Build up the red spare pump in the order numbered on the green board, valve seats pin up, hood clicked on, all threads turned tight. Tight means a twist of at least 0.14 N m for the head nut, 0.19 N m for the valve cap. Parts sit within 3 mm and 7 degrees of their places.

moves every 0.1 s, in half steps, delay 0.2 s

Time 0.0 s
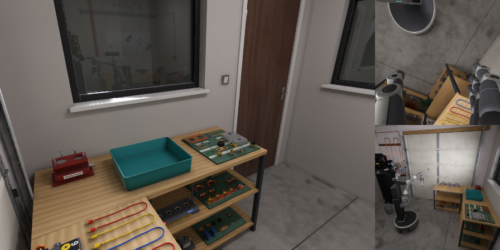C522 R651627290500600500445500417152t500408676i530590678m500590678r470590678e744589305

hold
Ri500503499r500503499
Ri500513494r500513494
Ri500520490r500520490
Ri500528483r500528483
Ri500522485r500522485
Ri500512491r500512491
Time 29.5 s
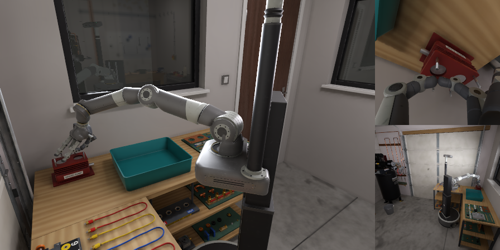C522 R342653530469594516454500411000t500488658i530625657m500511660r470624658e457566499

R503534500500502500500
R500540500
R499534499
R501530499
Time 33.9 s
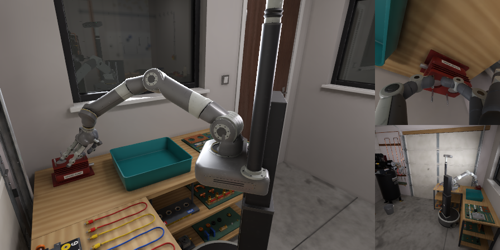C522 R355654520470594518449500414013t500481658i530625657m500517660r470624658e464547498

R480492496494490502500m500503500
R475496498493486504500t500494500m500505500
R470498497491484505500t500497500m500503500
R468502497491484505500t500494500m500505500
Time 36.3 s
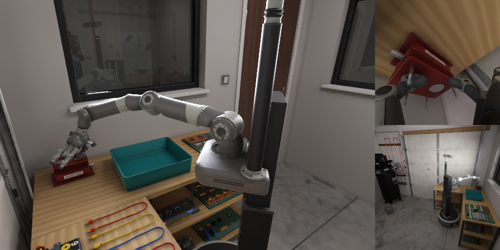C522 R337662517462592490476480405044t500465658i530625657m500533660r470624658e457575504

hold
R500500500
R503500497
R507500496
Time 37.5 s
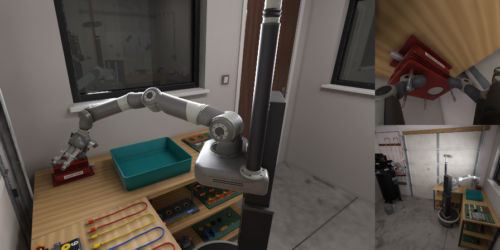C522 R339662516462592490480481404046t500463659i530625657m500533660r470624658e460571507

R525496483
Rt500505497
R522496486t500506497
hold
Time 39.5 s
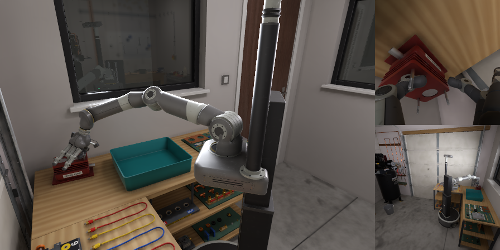C522 R340662515462592488483480403044t500465658i530625657m500533660r470624658e461570508

Rt500506498
hold
hold
hold
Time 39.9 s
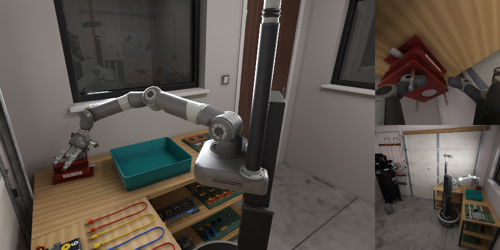C522 R340662515462592488483480403044t500465658i530625657m500533660r470624658e461570508

hold
hold
Rt500505498
hold
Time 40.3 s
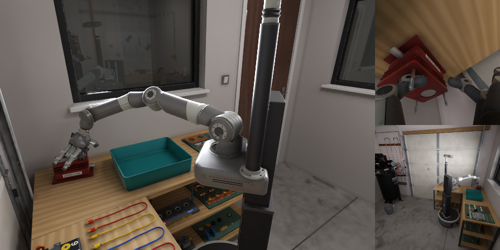C522 R340662515462592488483480403044t500465658i530625657m500533660r470624658e461570508

hold
hold
Rt500505497
hold
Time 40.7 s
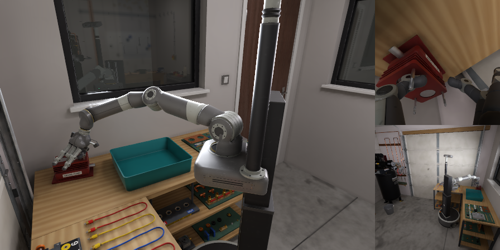C522 R340662515462592488483480403044t500465659i530625657m500533660r470624658e461570508

Rt500504497
hold
hold
hold
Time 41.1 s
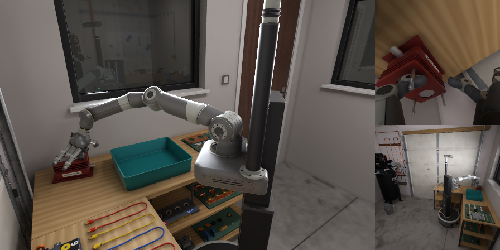C522 R340662515462592488484480403044t500465659i530625657m500533660r470624658e461570508

hold
hold
hold
hold
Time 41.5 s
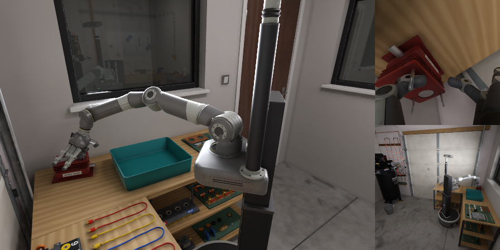C522 R340662515462592488484480403045t500464659i530625657m500533660r470624658e461570508

hold
hold
hold
hold
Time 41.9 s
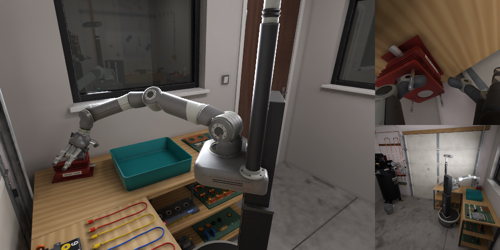C522 R340662515462592488484480403045t500464659i530625657m500533660r470624658e461571508

Rt500506497
hold
hold
hold
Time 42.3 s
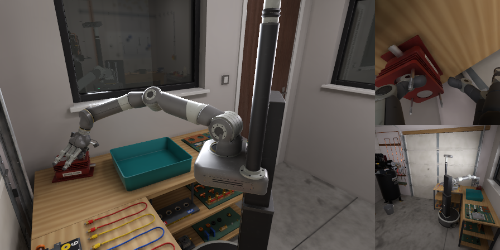C522 R340662515462592488484480403045t500464659i530625657m500533660r470624658e461571508

hold
hold
hold
hold
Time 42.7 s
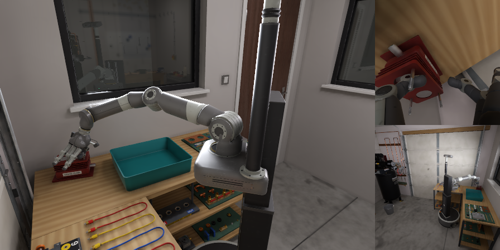C522 R340662515462592488484480403045t500464659i530625657m500533660r470624658e461571508

hold
Rt500507497
hold
hold
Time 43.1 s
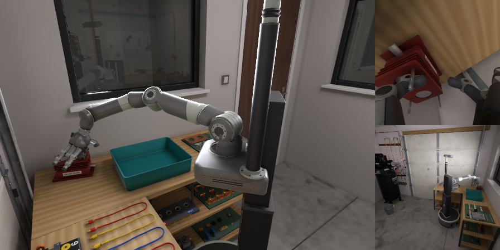C522 R340662515462592488484480403045t500464659i530625657m500533660r470624658e461571509

hold
hold
hold
hold
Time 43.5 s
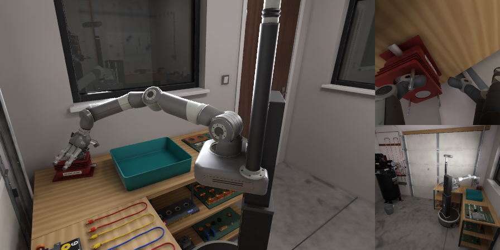C522 R340662516462592488484480403045t500464659i530625657m500533660r470624658e461571509

hold
hold
hold
hold
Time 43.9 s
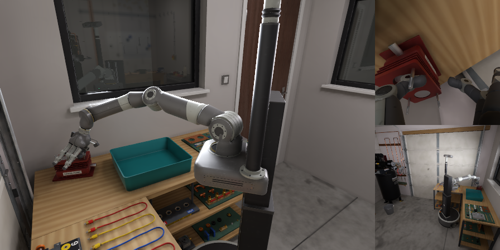C522 R340661516462592488484481403045t500464659i530625657m500533660r470624658e461570508

Rt500508497
Rt500508496
hold
hold
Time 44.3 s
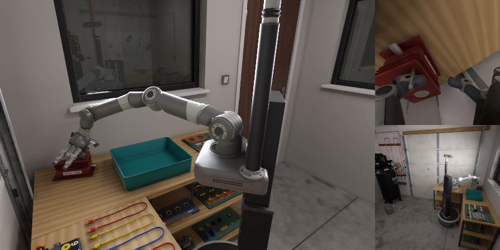C522 R340661516462592488484481403045t500464659i530625657m500533660r470624658e461570508

hold
hold
Rt500509496
hold
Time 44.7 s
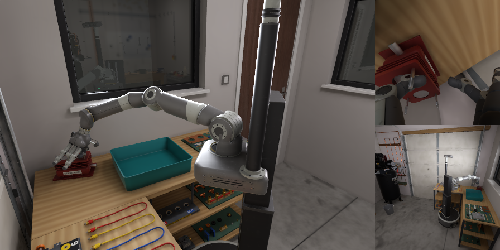C522 R340661516462592488484481403045t500464659i530625657m500533660r470624658e461570508

hold
hold
hold
hold
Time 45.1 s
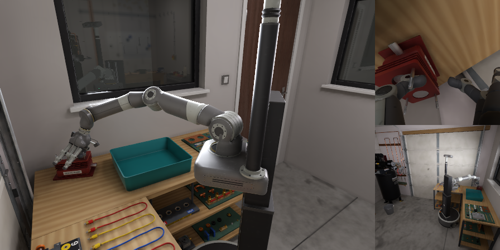C522 R340661516462592488484481403045t500464659i530625657m500533660r470624658e461570509

hold
hold
hold
Rt500510496
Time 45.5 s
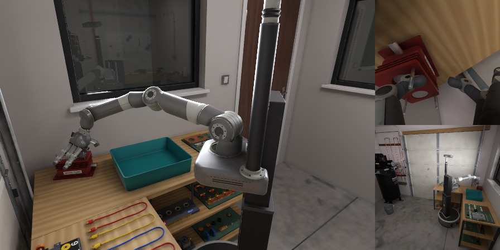C522 R340661516462592488484481403045t500464659i530625657m500533660r470624658e461570509

hold
hold
hold
hold
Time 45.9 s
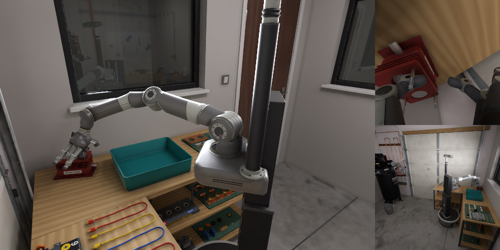C522 R340661516462592488484481403045t500464659i530625657m500533660r470624658e461570509

hold
hold
hold
hold
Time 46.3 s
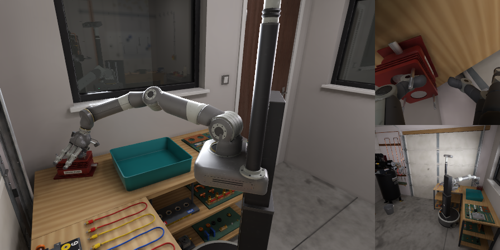C522 R340661517462592488484481403045t500464659i530625657m500533660r470624658e461570509

Rt500511495
hold
hold
hold
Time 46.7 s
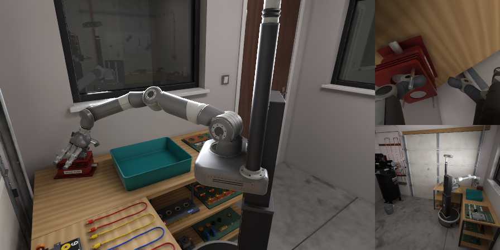C522 R340661517462592488484481403045t500464659i530625657m500533660r470624658e461570509

hold
hold
hold
hold
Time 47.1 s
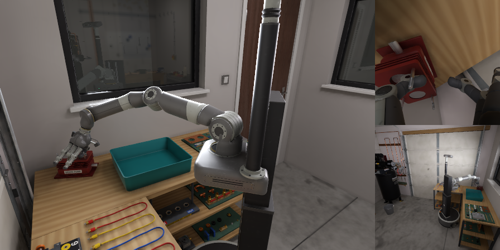C522 R340661517462592488484481403045t500464659i530625657m500533660r470624658e461570509

Rt500512495
hold
hold
hold
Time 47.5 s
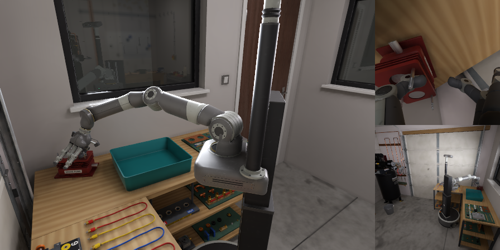C522 R340661517462592488484481403045t500464659i530625657m500533660r470624658e461570509

hold
hold
hold
hold
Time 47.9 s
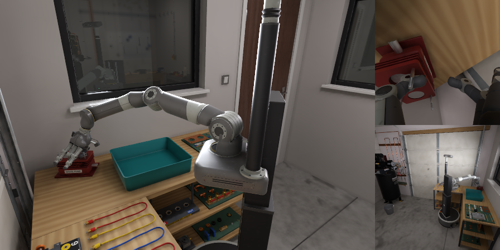C522 R340661517462592488484481403045t500464659i530625657m500533660r470624658e461570509

hold
hold
Rt500513495
hold
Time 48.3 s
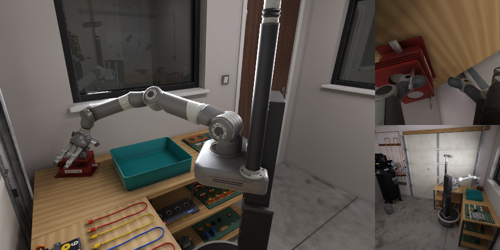C522 R340661517462592488484481403045t500464659i530625657m500533660r470624658e461570509

hold
hold
hold
hold
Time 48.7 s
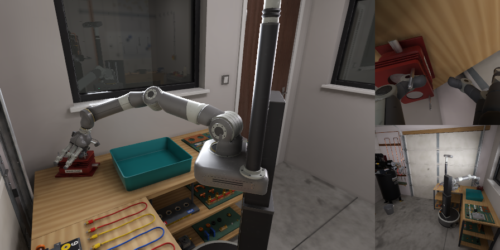C522 R340661517462592488484481403045t500464659i530625657m500533660r470624658e461570509

Rt500513494
hold
hold
hold
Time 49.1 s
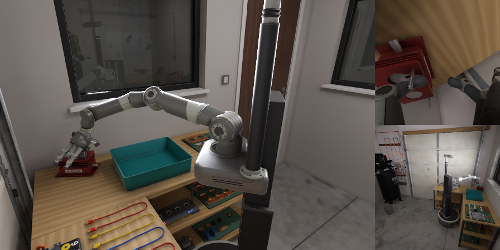C522 R340661517462592488484481403045t500464659i530625657m500533660r470624658e461570509

hold
R519498467499520499500t500513495
R515496463499532499500
R514494458497544497500
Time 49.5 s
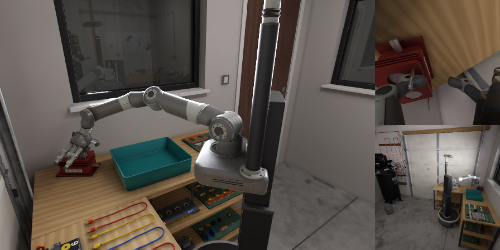C522 R340661517462592488483481403045t500464658i530625657m500533660r470624658e461570509

R514494450497550497500
R517492444499550499500t500514495
R522492438500546497500t500514494
R525494432499542496500
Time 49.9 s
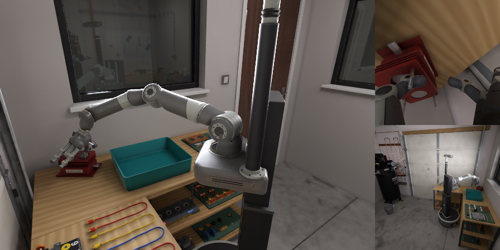C522 R339661517460591495464480409046t500464659i530625657m500533660r470624658e461566507

R527496431499536496500t500514494
R531498432500532494500t500513494
R531500435500528494500t500511494
R532500437499526496500
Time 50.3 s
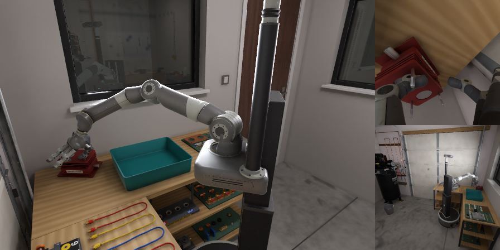C522 R340660513459591502450479416042t500467658i530625657m500533660r470624658e460561503

R532500442497526497500t500508495
R532502445t500506496
R531502451t500504496
R527504455498520494500t500503497
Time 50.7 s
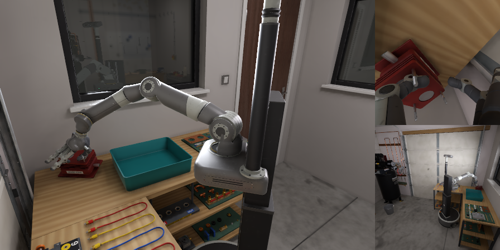C522 R341660509459591505446480419039t500471657i530625657m500533660r470624658e460556499

Rt500502497
Rt500503498
Rt500504498
Rt500505498
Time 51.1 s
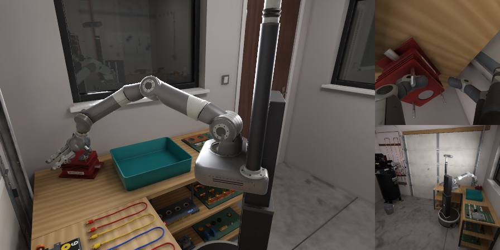C522 R342660510460592506444481419043t500466657i530625657m500533660r470624658e460555498

R518504452
hold
Rt500509497
R513502446t500511497
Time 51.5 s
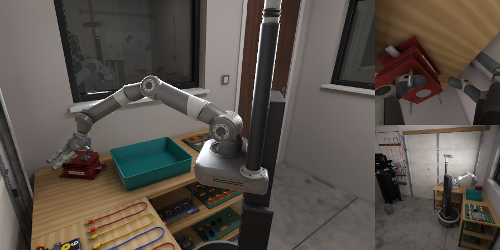C522 R343660510460592505444481419048t500462659i530625657m500533660r470624658e461555499

Rt500512496
Rt500514496
Rt500515495
Rt500516495
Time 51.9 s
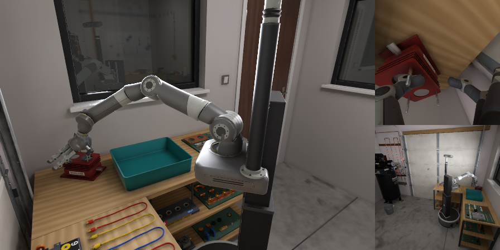C522 R343660510460592505444480419050t500459659i530625657m500533660r470624658e461555499

Rt500517495
Rt500517495
hold
Rt500516495
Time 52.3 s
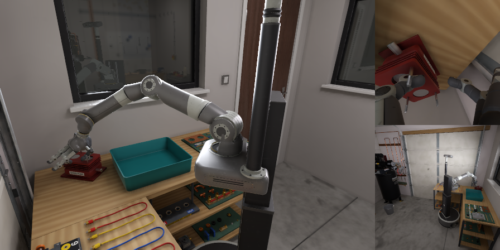C522 R344660510460592505443480420048t500462659i530625657m500533660r470624658e461555499

R506500455t500516495
hold
hold
Rt500514495
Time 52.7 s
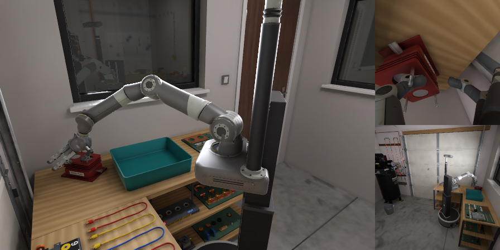C522 R344660509461592506443480421045t500465659i530625657m500533660r470624658e461555499

hold
R507500454
R510502448499514499500t500513495
R514502440
R517504434
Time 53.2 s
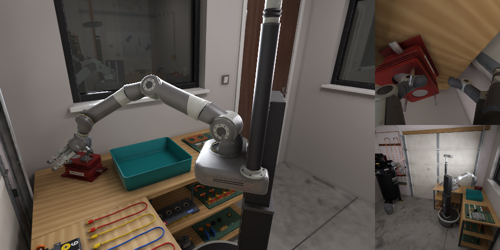C522 R344660509460592506443480421044t500466659i530625657m500533660r470624658e461554499

R518504430497516497500
R520504426497518497500t500512495
R523504423
R523504421497520497500
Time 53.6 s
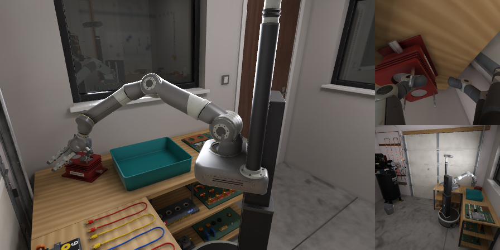C522 R345660508460591506443480420044t500465659i530625657m500533660r470624658e461553498

R525504419
R528504417
R529506415498522494500
R529506415
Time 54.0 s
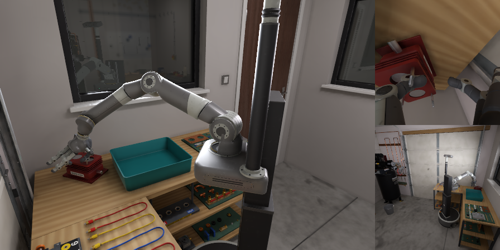C522 R346660505459591506443480421045t500465659i530625657m500533660r470624658e462550497

R528506414
R528506414497520497500
R528506414
R528506414
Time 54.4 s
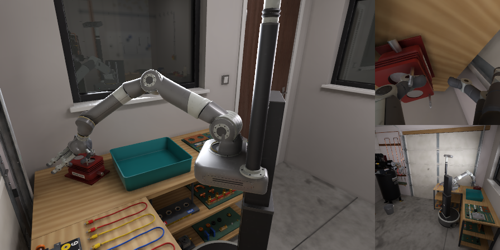C522 R348660502460591507442480421046t500464659i530625657m500533660r470624658e462548495

R526506412499522496500
R528506411t500515494
R527504410t500516494
R527504410496520496500
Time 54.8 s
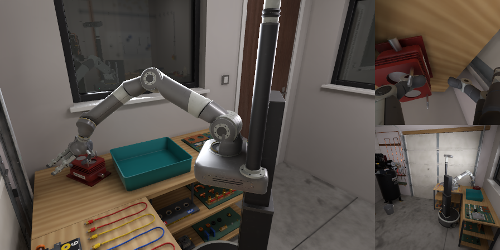C522 R350660499460591507441480422047t500462659i530625657m500533660r470624658e463545493

R526506412t500517494
R525506411
R525506411499522496500t500518493
R525506414
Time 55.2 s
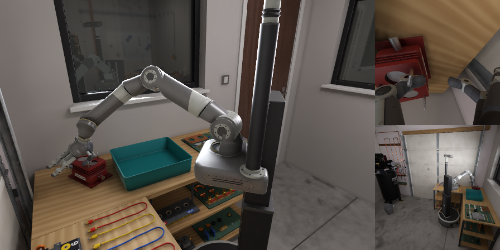C522 R352660495460591507441480422047t500462659i530625657m500533660r470624658e463543491

R526504412
R525504414t500519493
R525504416497522497500
R525504416
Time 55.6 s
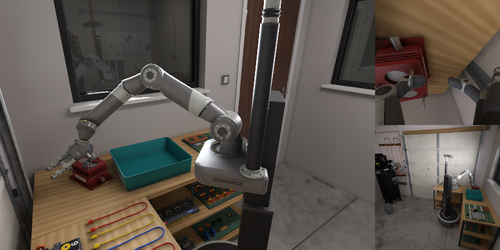C522 R354660491460591507441480422046t500463659i530625657m500533660r470624658e463541488

R525504416t500519493
R526504415497522497500
R525504416t500519492
hold
